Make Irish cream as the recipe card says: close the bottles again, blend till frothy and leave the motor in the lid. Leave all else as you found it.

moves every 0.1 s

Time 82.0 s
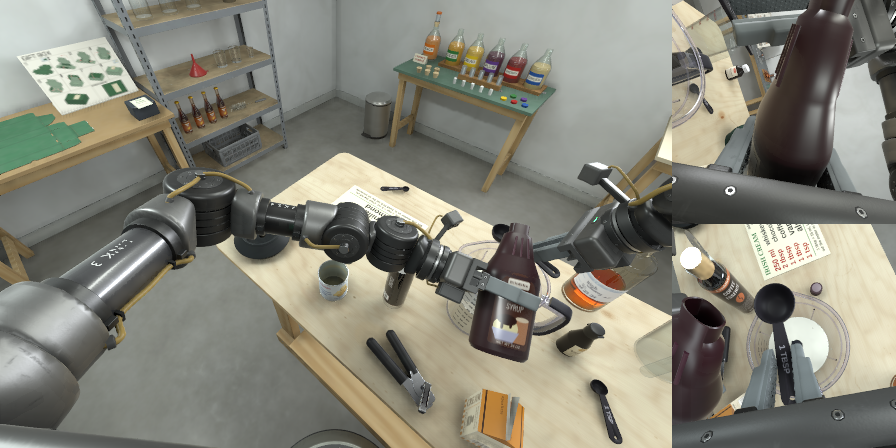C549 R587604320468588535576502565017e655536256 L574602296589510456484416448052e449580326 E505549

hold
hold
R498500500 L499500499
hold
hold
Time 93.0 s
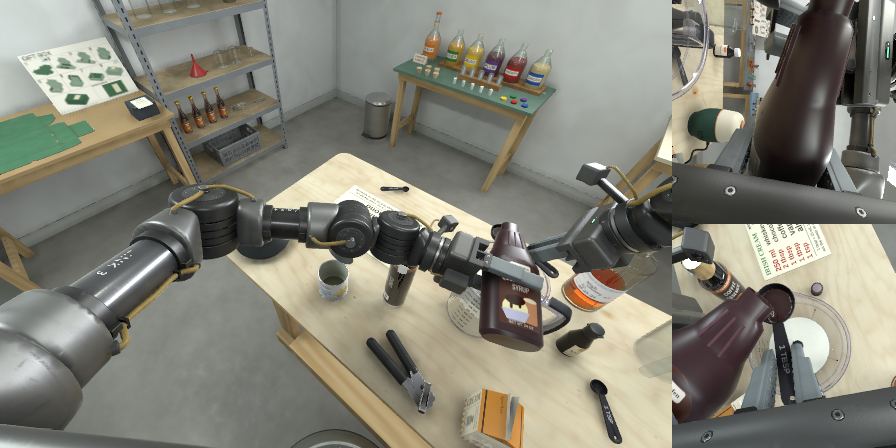C549 R586604320468588535576502565017e655536257 L576600299589503454495401484052e450586324 E505549

hold
L499498500500500500500
hold
hold
L500499499
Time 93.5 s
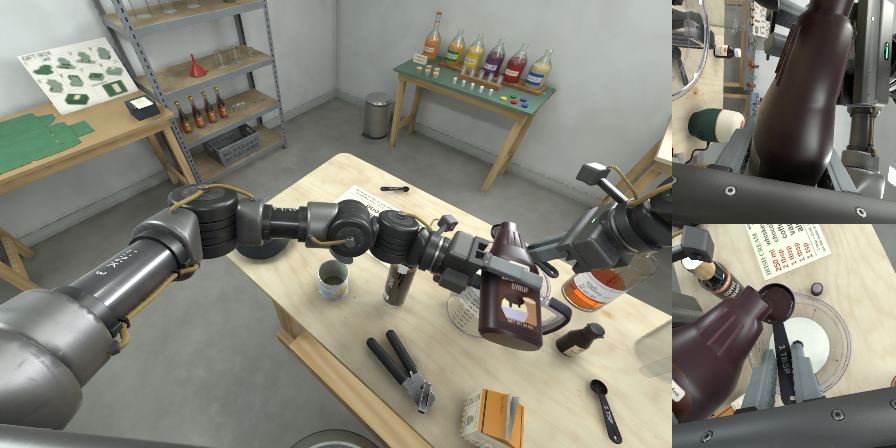C549 R586604320468588535576502565017e655536257 L576599299589503454495401484052e450586324 E505549

hold
hold
hold
hold
hold
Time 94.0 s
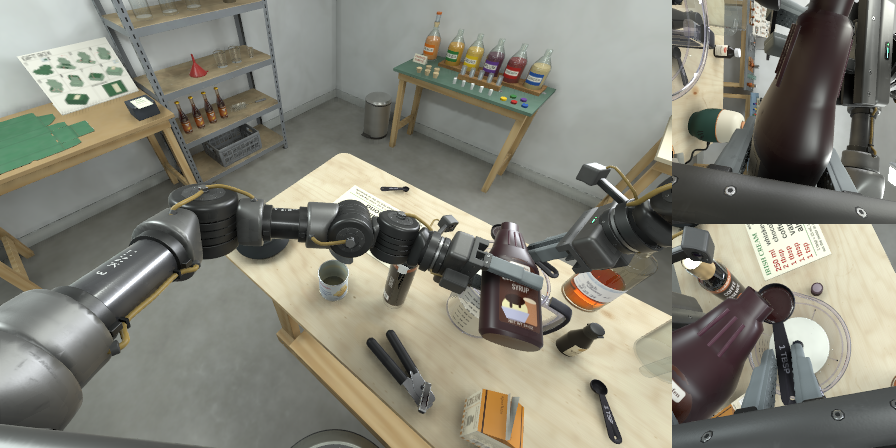C549 R586604320468588535576502565017e655536257 L576599299589503454495401484052e450586324 E505549

hold
hold
L499495499495500502500
L499491499491500503500
L499491500491500503500
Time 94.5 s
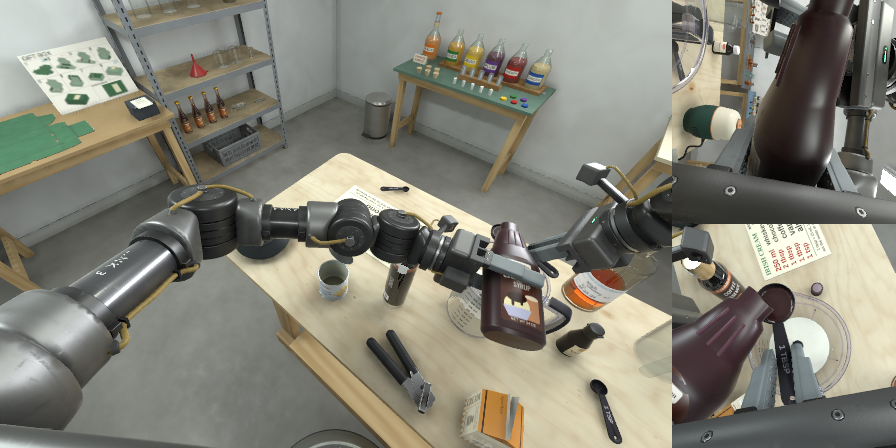C549 R586604320468588535576502565017e655536257 L576598299589502454498401490052e450586324 E505549

L500493500494500502500
L500495500496500501500
hold
hold
hold
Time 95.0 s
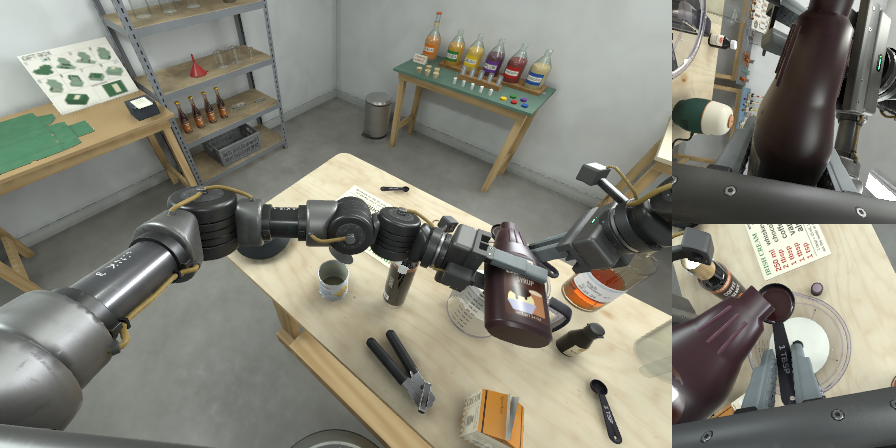C549 R586604320468588535576502565017e655536257 L576596299588501453500400497052e450587324 E505549

hold
hold
hold
hold
hold
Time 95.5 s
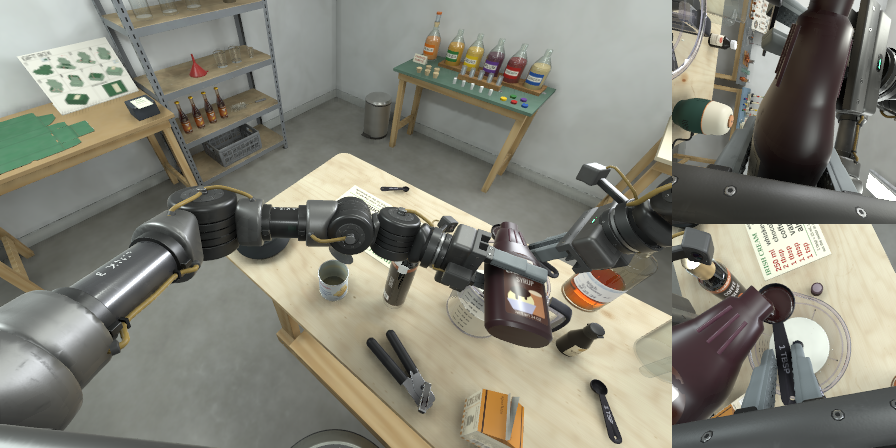C549 R586604320468588535576502565017e655536257 L576596299588501453500400496052e450587324 E505549

L499500499501500500500
L499503499505500498500
L499507499509500497500
L500507500509500497500
L500505500507500497500
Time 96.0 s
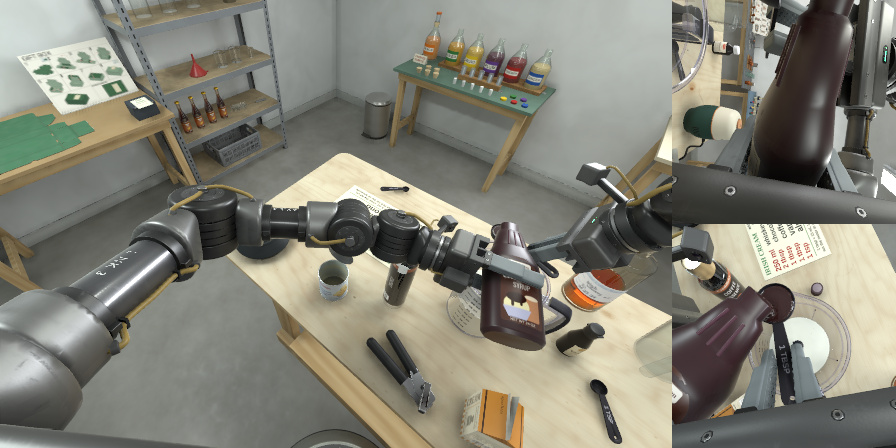C549 R586604320468588535576502565017e655536257 L576599299589503454496401487052e450586324 E505549

L500503500504500498500
hold
hold
hold
hold
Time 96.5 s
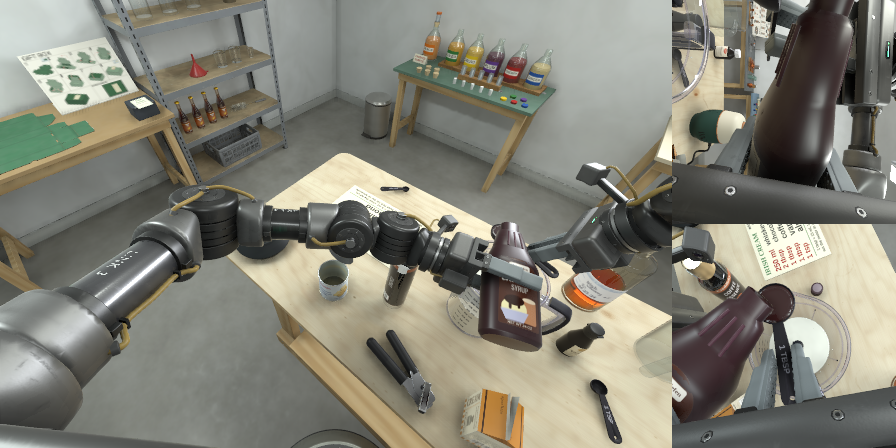C549 R586604320468588535576502565017e655536257 L576600299589503454495402483052e450586324 E505549

hold
hold
hold
hold
hold
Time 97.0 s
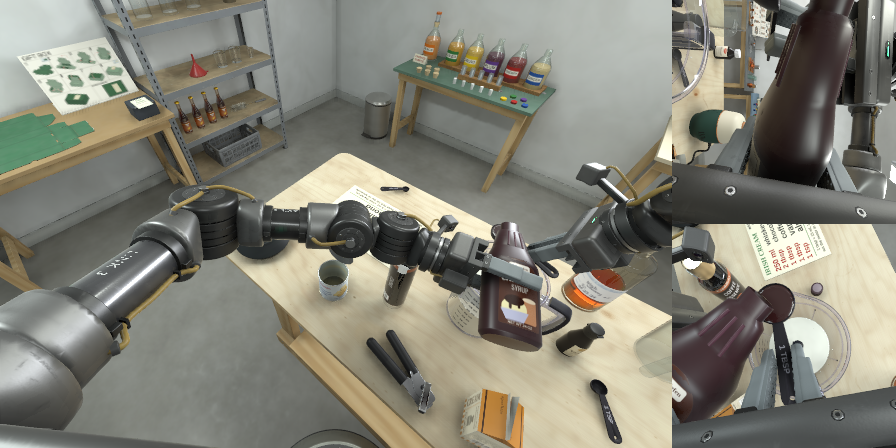C549 R586604320468588535576502565017e655536257 L576600299589503454495402483052e450586324 E505549

hold
hold
hold
hold
hold
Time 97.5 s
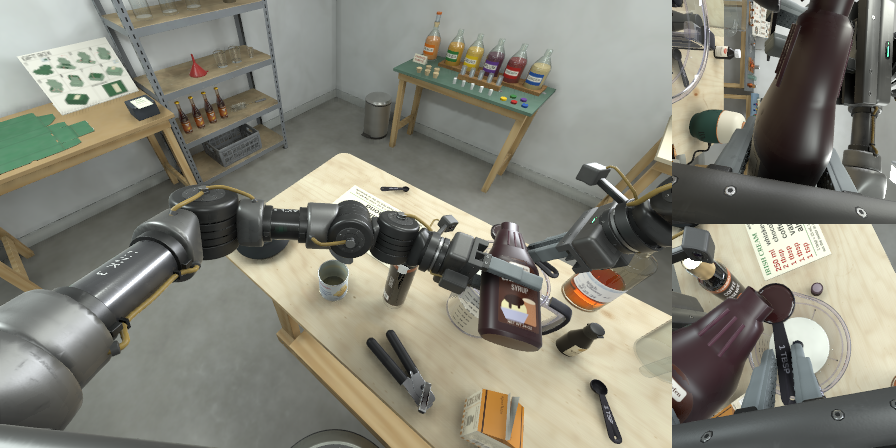C549 R586604320468588535576502565017e655536257 L576600299589503454495402483052e450586324 E505549

hold
L499499498503500499500
L498500497506500498500
L498501495511500497500
L498501494516500495500
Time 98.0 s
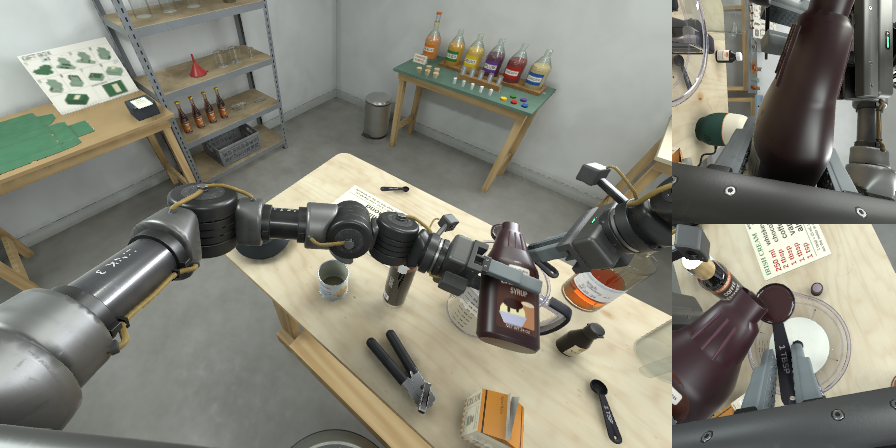C549 R586604320468588535576502565017e655536257 L576600298589505454492404475052e450585324 E505549

R499499499498500503500 L498500493518500494500
R499499499494500507500 L498500495517500494500e499486505
R499499499488500514500 L498500496514500496500e500489504
R498499498483500519500 L499499498509500497500e500493502
R498499498480500523500
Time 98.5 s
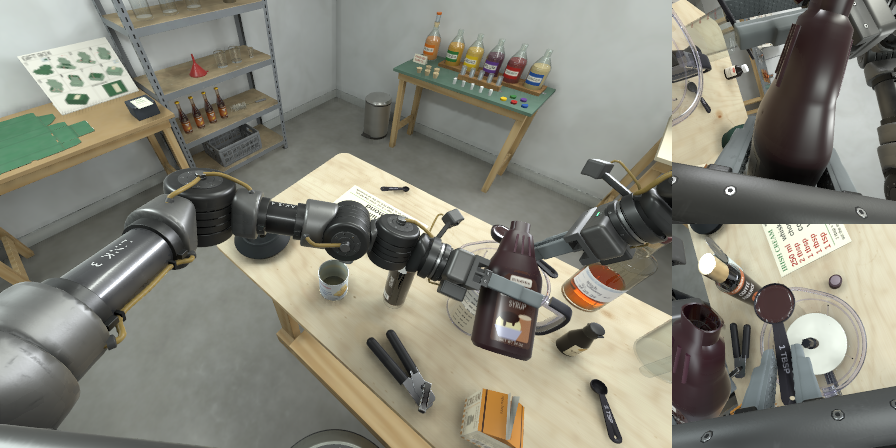C548 R586604320453586521574525563017e656538255 L575601296589509456485415450052e450580326 E505549

R498498498480500524500 L500499500501501499500
R498498498479500525500 L499499500
R497497498479500525500 L499498500500500500500
R497497498479500525500
R498497499479500525500
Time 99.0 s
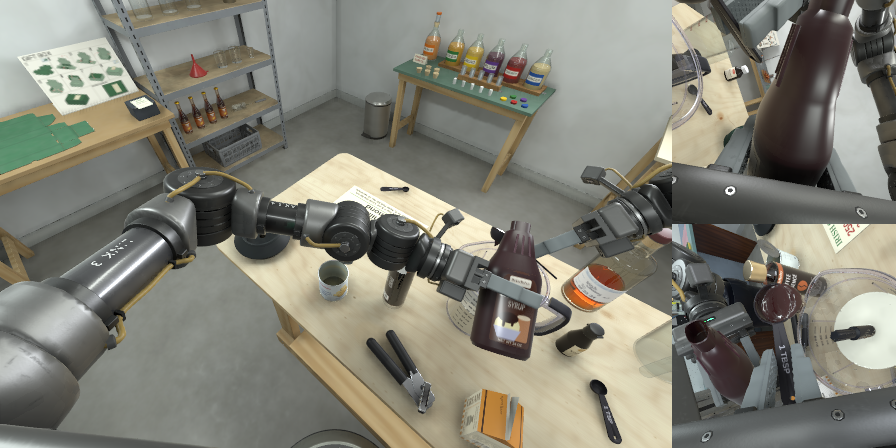C549 R585603319420560494552573545017e655544259 L575601296589509456484416449052e450580326 E505549

R498497499479500525500
R498497498479500525500
R498497498479500524500
R499497499481500522500
R499497499485500517500
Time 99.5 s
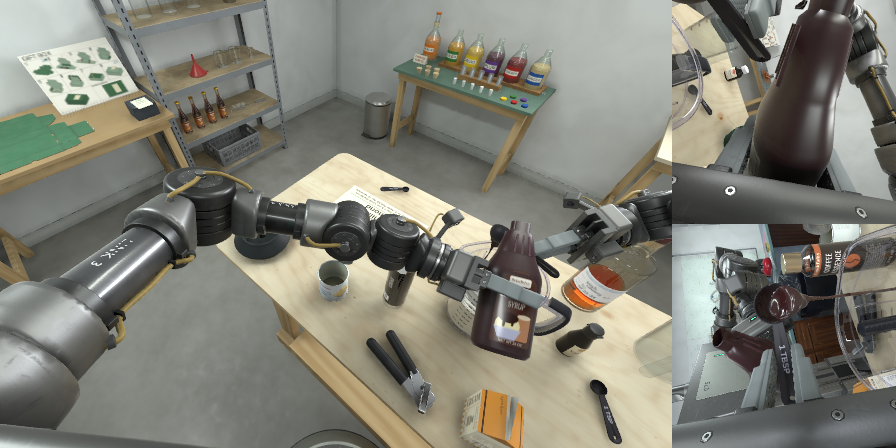C549 R584602318404517479515598513017e653557266 L575601296589509456484416449052e450580326 E505549

R500498499491500511500
R500498499495501506500 L499499499
R499499499
R499499499500500500500
hold
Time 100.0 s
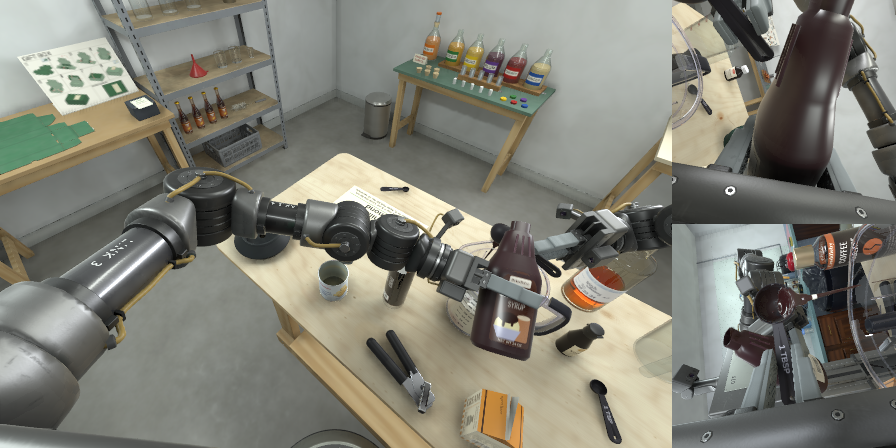C548 R585601318402505479504600503017e652563266 L575601296589509456484416449052e450580326 E505549

hold
hold
hold
hold
hold
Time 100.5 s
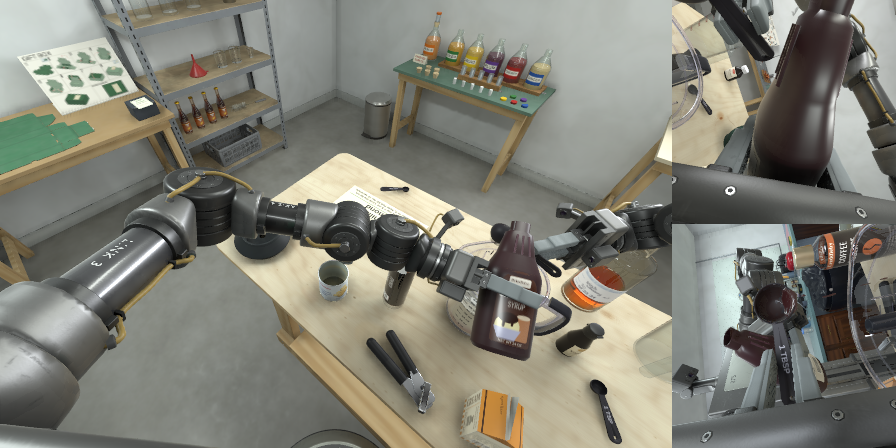C549 R585601318402505478504600504017e652562266 L575601296589509456484416449052e450580326 E505549

hold
hold
hold
hold
hold
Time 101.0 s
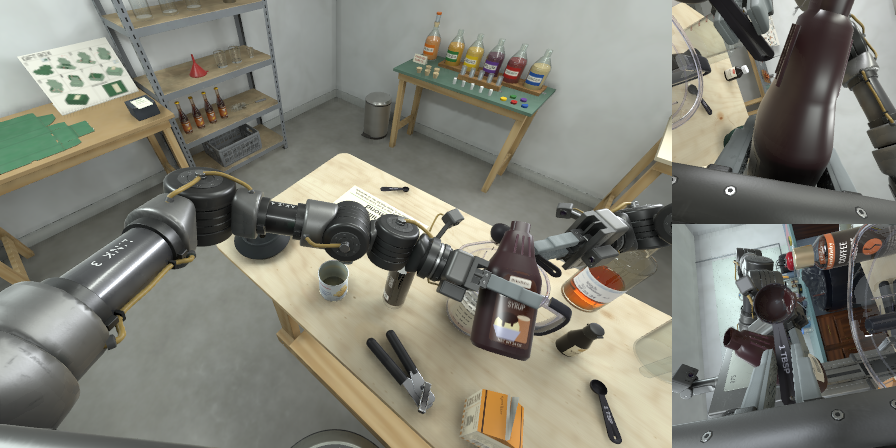C549 R585601318402505478504600504017e652562266 L575601296589509456484416449052e450580326 E505549

hold
hold
hold
hold
R499501500503500496500
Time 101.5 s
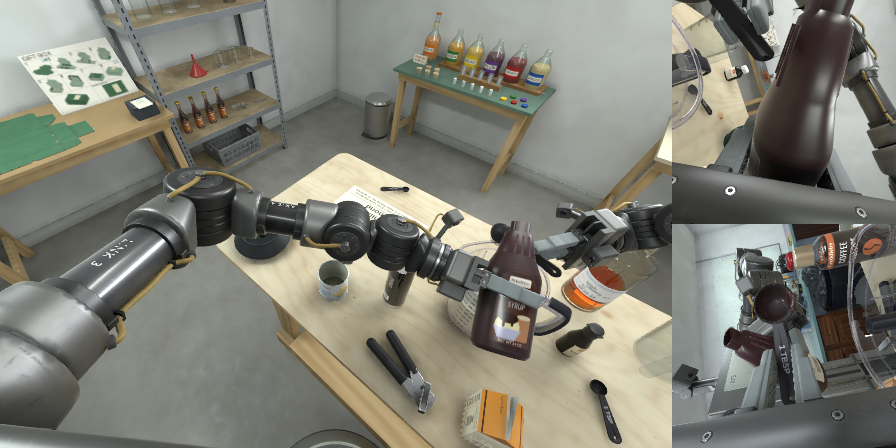C549 R585601318402505478504600504017e652562266 L575601296589509456484416449052e450580326 E505549

R499501500507500492500
R499501499514500484500
R499502499520500477500
R500502499524500472500
R501503500525500471500
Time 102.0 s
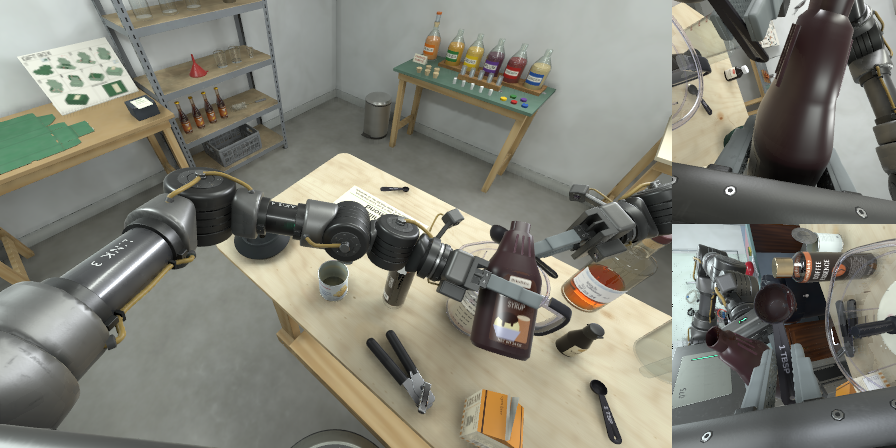C549 R584602318409539485533590529017e654550263 L575601296589509456484416449052e450580326 E505549

R502503500525500470500
R502502501525500470500
R502502502525500470500
R502502502525500470500
R502501502524500471500e499484496
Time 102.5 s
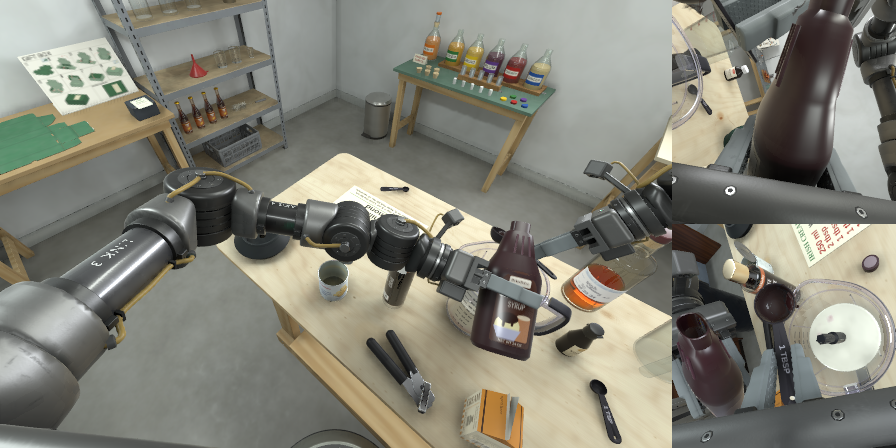C548 R586604319442580512569541559017e656540255 L575601296589509456484416449052e450580326 E505549

R502500502523500474500
R501500502518500480500
R501500502511500487500
R501500501505500494500
R500500501
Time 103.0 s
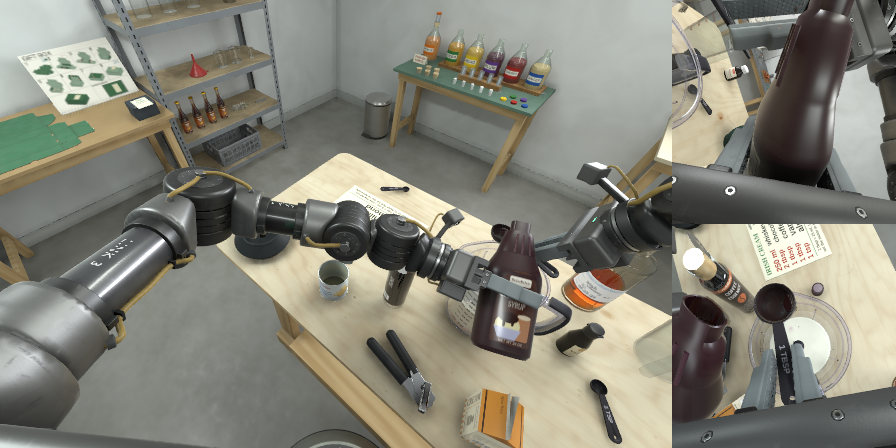C548 R587604320468588535576502565017e655535257 L575601296589509456484416449052e450580326 E505549

hold
R499499500500500500500
hold
hold
hold
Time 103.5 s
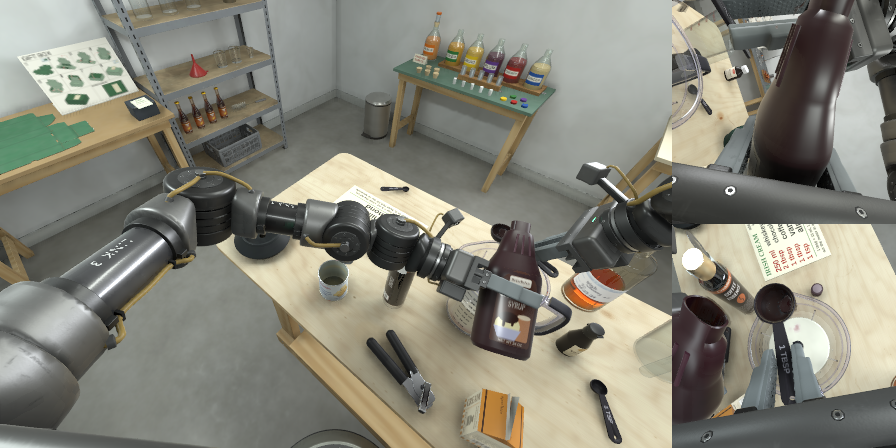C548 R586604320468588535576502565017e655535257 L575601296589509456484416449052e450580326 E505549

hold
R500500499
hold
hold
hold
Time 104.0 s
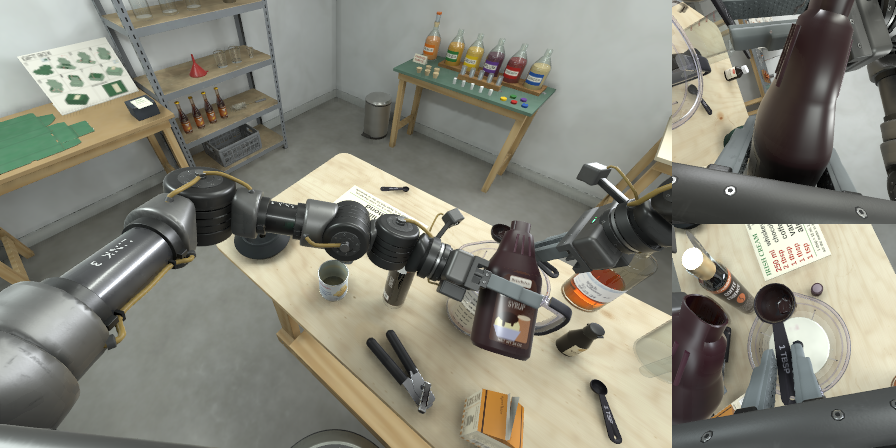C548 R586604320468588535576502565017e655535256 L575601296589509456484416449052e450580326 E505549

hold
hold
hold
hold
hold
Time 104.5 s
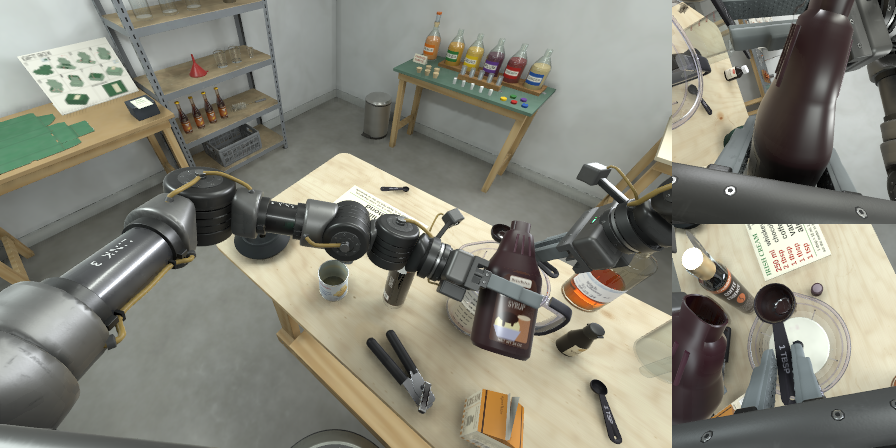C549 R586604320468588535576502565017e655535256 L575601296589509456484416449052e450580326 E505549

hold
hold
hold
hold
L500499501493500502500
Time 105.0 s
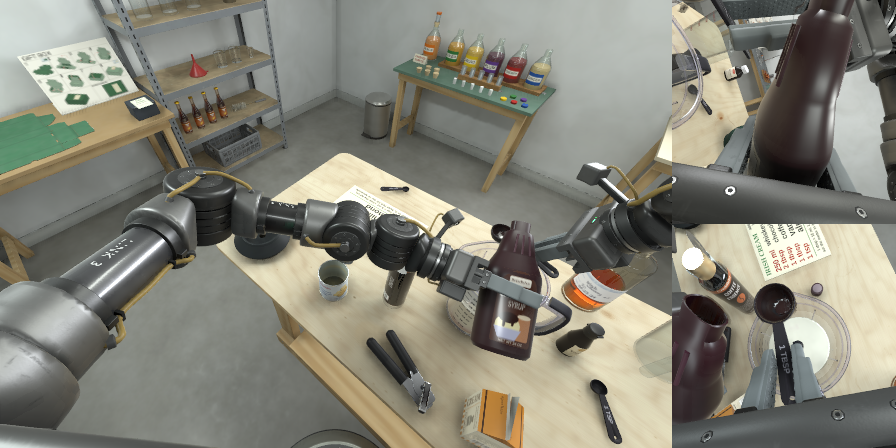C549 R586604320468588535576502565017e655535256 L575601296589509456484416449052e450580326 E505549

L501500502487500504500
L501500504483500506500
L501500505483500506500
L501498506484500505500
L502495505484499505500
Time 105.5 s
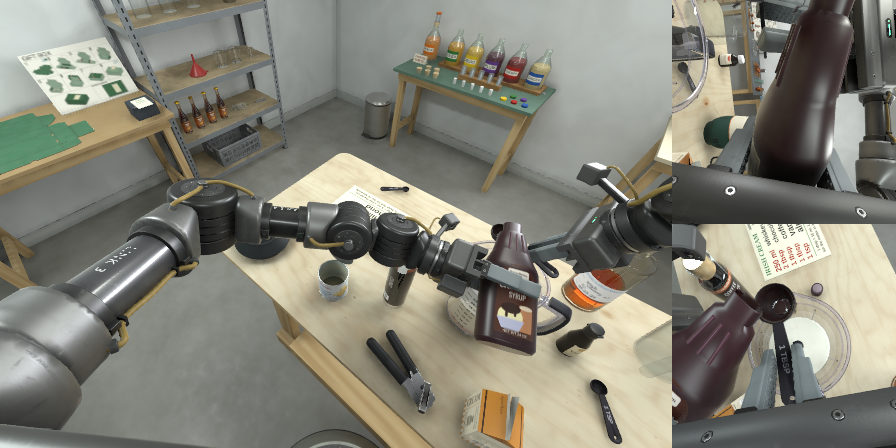C549 R586604320468588535576502565017e655535256 L576601298589505454491404472052e450585325 E505549

L501492502485500505500
L500489500486500505500
L499489499488500504500
L499491500491500503500
L499493500494500502500
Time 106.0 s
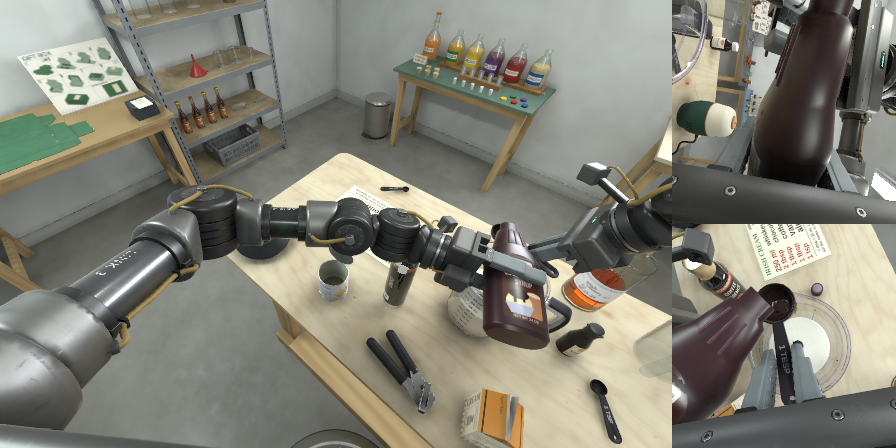C548 R586604320468588535576502565017e655535257 L576597299588502453499400495052e450586324 E505549

L500495500496500501500
hold
hold
hold
hold
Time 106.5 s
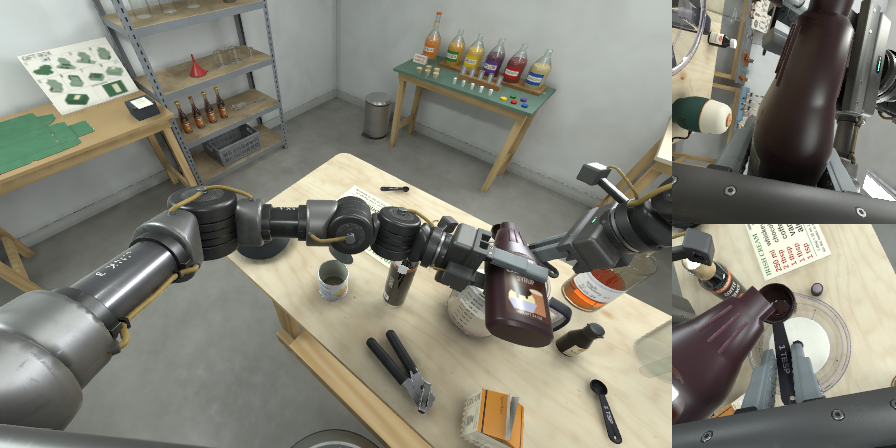C549 R586604320468588535576502565017e655535256 L576596299588501453500400498052e450587324 E505549

hold
hold
hold
hold
hold
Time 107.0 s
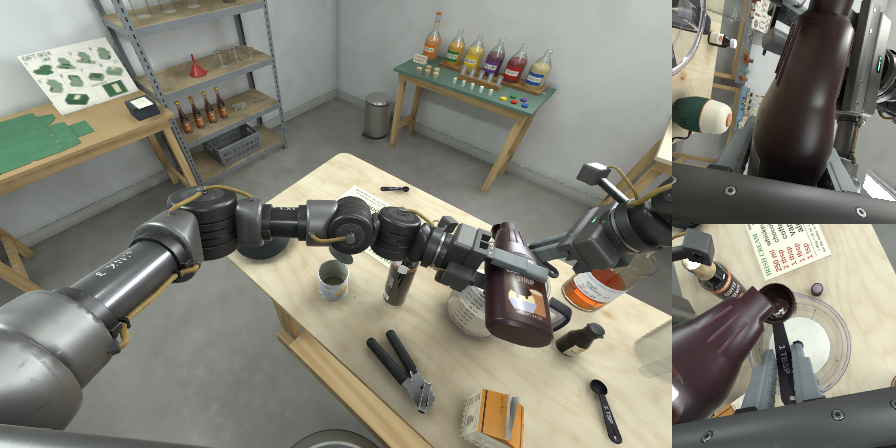C549 R586604320468588535576502565017e655535256 L576596299588501453500400498052e450587324 E505549

hold
hold
hold
hold
hold
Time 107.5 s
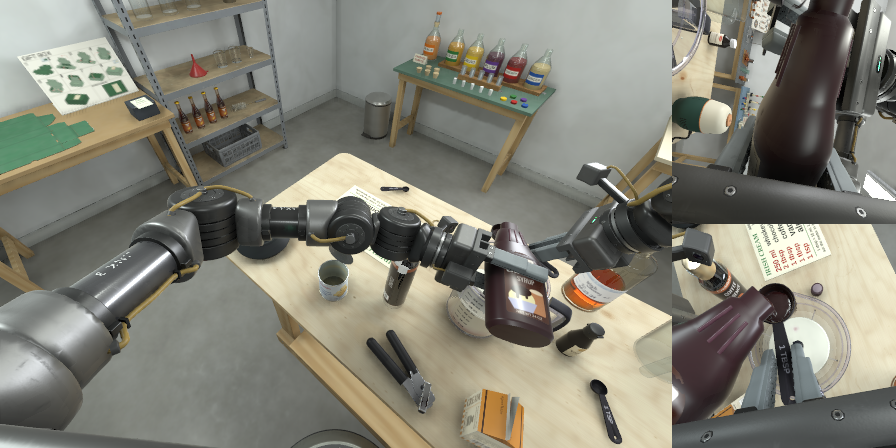C549 R586604320468588535576502565017e655535256 L576596299588501453500400498052e450587324 E505549

hold
hold
L499503499504500498500
L499507499509500497500
L499508500510500497500
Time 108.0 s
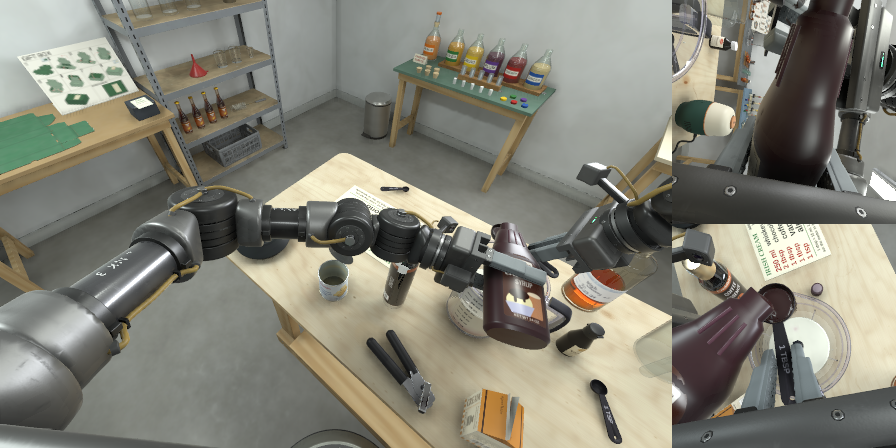C549 R586604320468588535576502565017e655535256 L576598299588502453498400492052e450587324 E505549

L500505500508500497500
hold
hold
L499499500
hold
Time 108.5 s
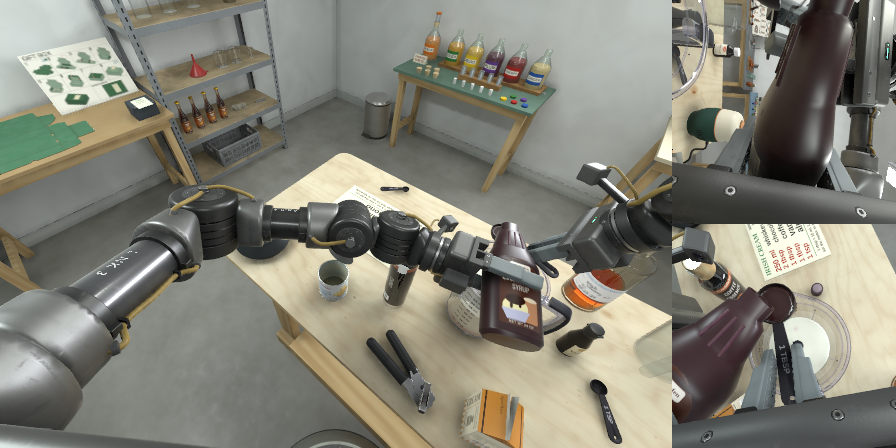C549 R586604320468588535576502565017e655535257 L576599299588503454495401485052e450586324 E505549

hold
hold
hold
hold
hold
